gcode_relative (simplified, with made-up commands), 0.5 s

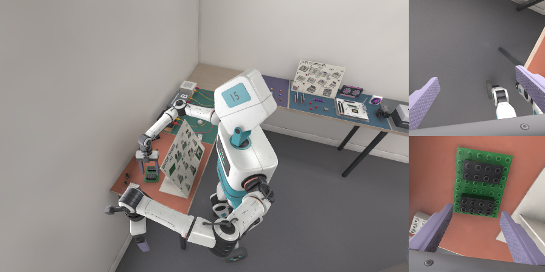R 532 -214 868, 3 17 -98, -98 20 0, 79. L 532 256 1149, 0 0 -100, 0 -100 0, 128. Base. Camera 400 601 2029, -17 -67 -73, -98 21 4

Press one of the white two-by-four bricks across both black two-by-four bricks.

T1 G91 G1 X-39.6 Y-75.6 Z10.2 A0.9 B1.4 C0.0 S51.2
